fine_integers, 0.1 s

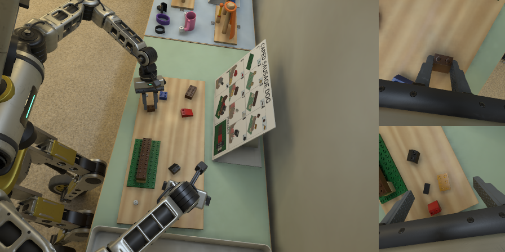R 538 -138 112, 14 41 -90, 95 -32 0, 110. L 406 261 27, 8 -38 -92, -98 -21 0, 31. Base. Camera 445 -465 947, 10 56 -82, 99 -3 11
53798,-13830,11193,-23014,-16473,-5327,11000,40560,26067,2682,22179,-17969,4432,3073,0,0,0

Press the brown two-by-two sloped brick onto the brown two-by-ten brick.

53789,-13830,11203,-23013,-16475,-5331,11000,40524,24777,5614,21955,-18207,4427,21,3,1,0
